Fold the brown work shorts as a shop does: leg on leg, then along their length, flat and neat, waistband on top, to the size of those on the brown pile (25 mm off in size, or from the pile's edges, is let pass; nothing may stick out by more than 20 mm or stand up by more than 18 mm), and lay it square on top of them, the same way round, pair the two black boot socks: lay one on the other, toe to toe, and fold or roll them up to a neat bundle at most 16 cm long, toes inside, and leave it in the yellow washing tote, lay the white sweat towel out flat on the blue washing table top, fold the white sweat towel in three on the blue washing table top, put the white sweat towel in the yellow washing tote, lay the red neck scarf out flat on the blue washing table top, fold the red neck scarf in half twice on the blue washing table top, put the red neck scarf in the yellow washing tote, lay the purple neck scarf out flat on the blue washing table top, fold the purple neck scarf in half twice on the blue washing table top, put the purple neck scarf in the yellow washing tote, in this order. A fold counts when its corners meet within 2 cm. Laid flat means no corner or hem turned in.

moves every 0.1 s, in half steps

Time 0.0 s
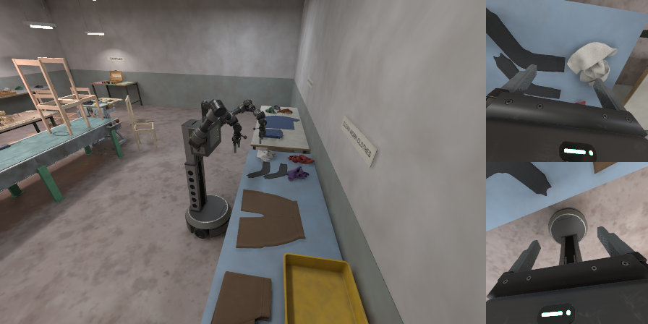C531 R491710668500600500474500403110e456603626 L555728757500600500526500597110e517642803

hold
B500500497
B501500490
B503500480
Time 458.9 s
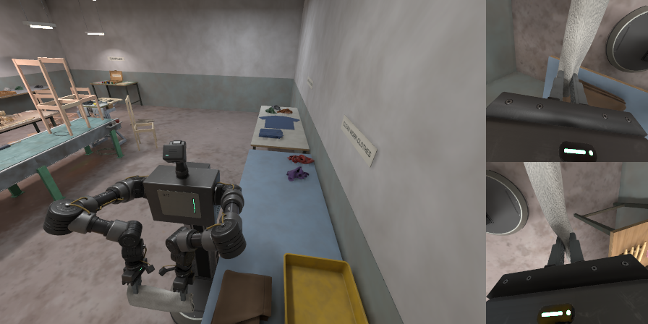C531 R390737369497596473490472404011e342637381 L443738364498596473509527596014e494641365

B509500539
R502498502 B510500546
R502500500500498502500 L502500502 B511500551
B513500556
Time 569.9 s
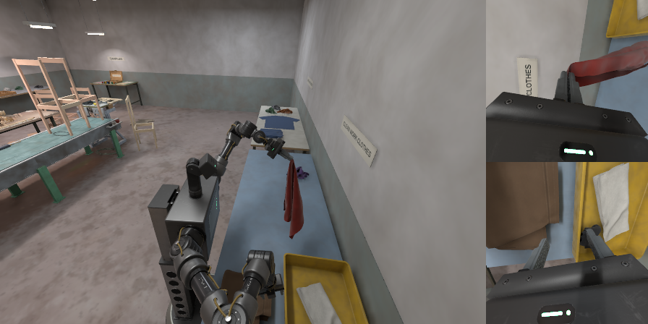C531 R539735370523597512596476512072e498657304 L569634496583543465460590516002e495624572

B460497572
B457497576
L496498501 B455497579
B456497577
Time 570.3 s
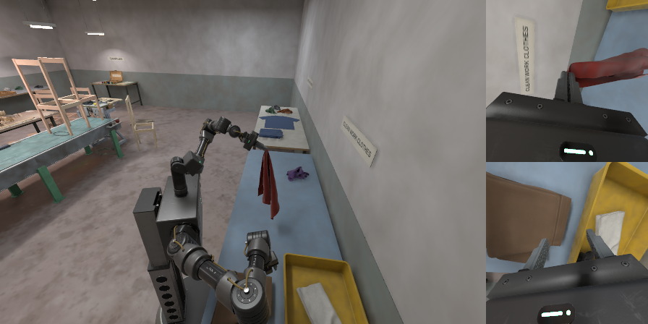C531 R534735395519597517591476535072e510657322 L535634525589543485458590507002e447624582

L498498498 B457497577
R502502498 B457497575
B459497571
B463497566
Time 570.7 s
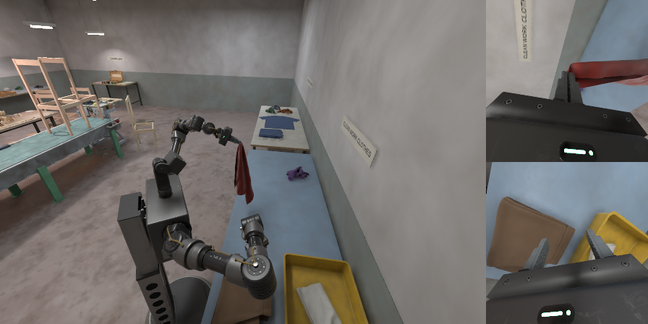C531 R525735418515597521580476554072e518657342 L496634545590543506457590497002e397624581

B467498559
B471498551
L506500497 B476499541
R504502497 B481499532
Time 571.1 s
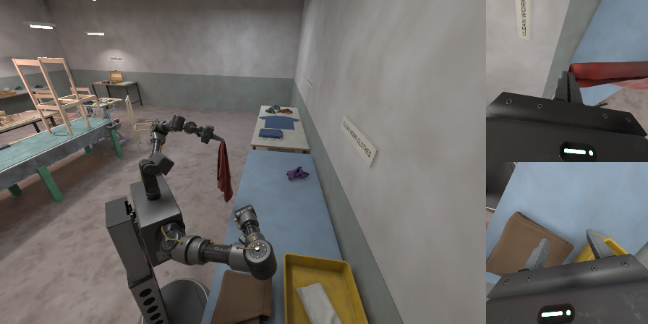C531 R516735432512597523572476565072e520657357 L469634553588543519458590491002e363624573

L506500497 B488499521
B494499511
R504502499500502500500 L508502501 B499499506
B503499511
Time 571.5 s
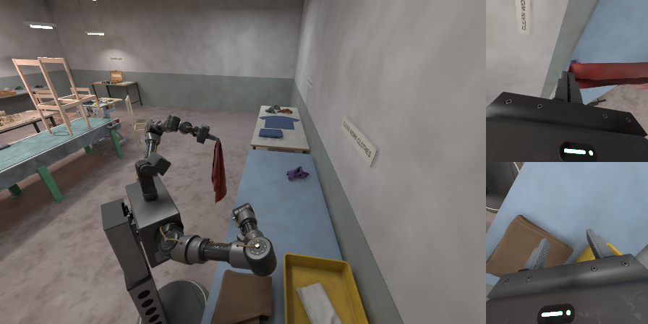C531 R515735434511597524570476567072e521657360 L464634554588543522458590490002e355623570

B506499521
L498500502 B508500531
R497498505 L495500505 B511500541
B513500549
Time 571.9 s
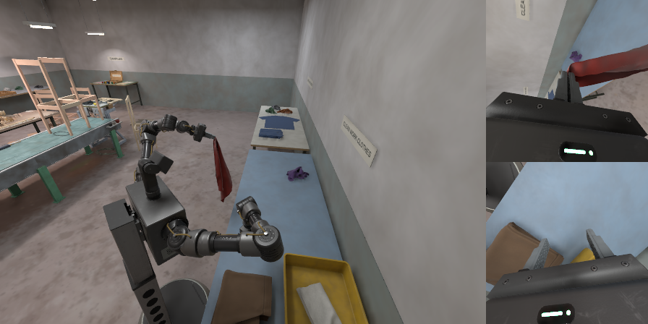C531 R517735449509597525563475573072e529657374 L455634563585543530460590486002e347623569

L499502504 B515500556
B517500564
R500500502 L498500500 B518501571
B519501576
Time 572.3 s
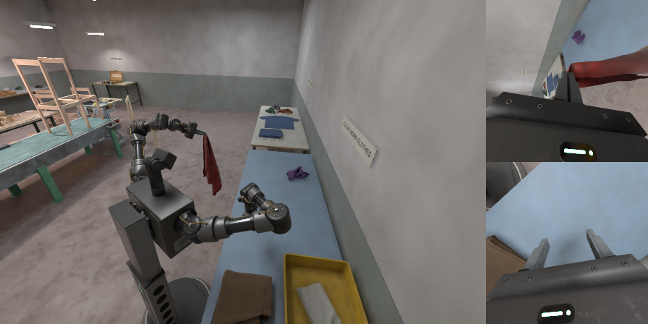C531 R517735479504597526548476584072e542657405 L435634579578543546463590479002e328624565

R496498503500498500500 B521501580
B522501583
B522501587
B522502588
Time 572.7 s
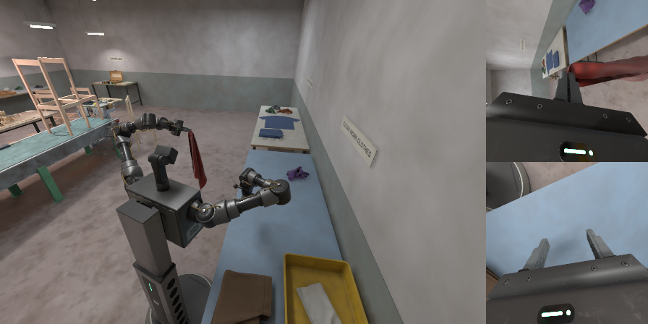C531 R509735516497597526526476593072e551657449 L406634594565543563469590470002e305624555

B522502585
B522502584
B521502580
R500500500 B519502574
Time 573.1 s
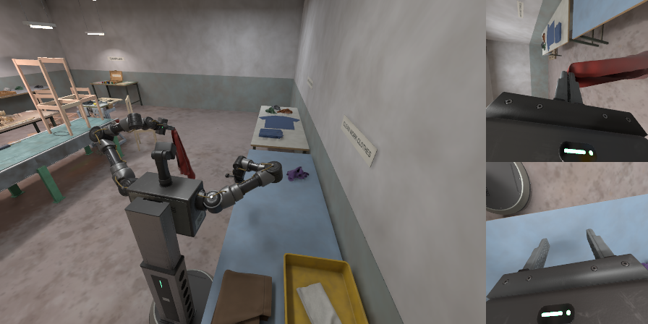C531 R492735549491597524503476597072e549657495 L373634600548543576477590464002e285624538

B518501570
B516501562
B515501556
B513501547
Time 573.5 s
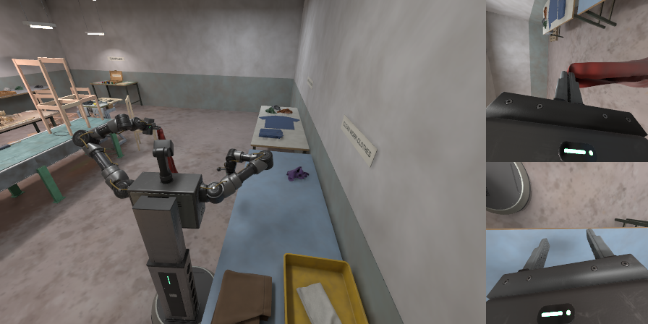C531 R475735571487597522486476596072e540657530 L349634600534543584484590460002e273624523

R502500498 L502500500 B510501538
B508501528
L504498497 B505501517
R506498497500502500500 L506498497 B502500508
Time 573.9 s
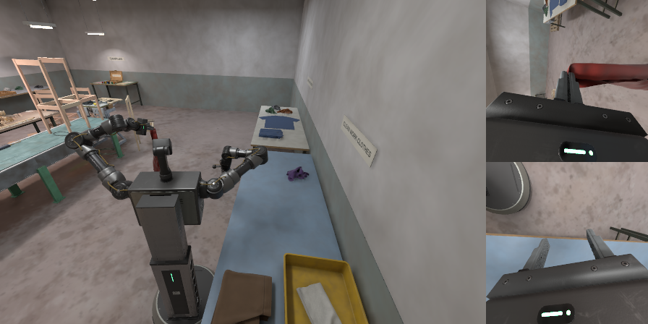C531 R466735580486597521479476595072e533658546 L338634599527543586487590459002e268624514

B504500502
R502500498 B512500499
B524500499
B535500500
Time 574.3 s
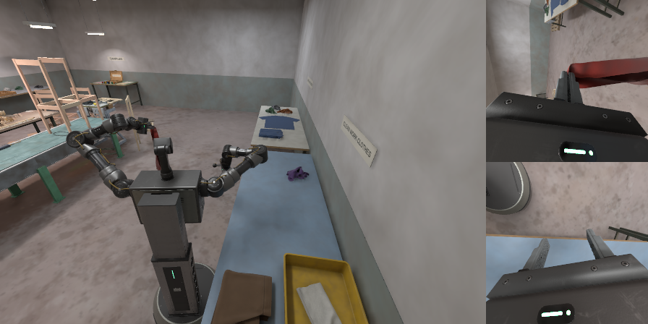C531 R467734585486596522480475595072e533657551 L339633604527542586487591460002e268624519

L499506516 B544501501
B552501501
B559500499
B563500498
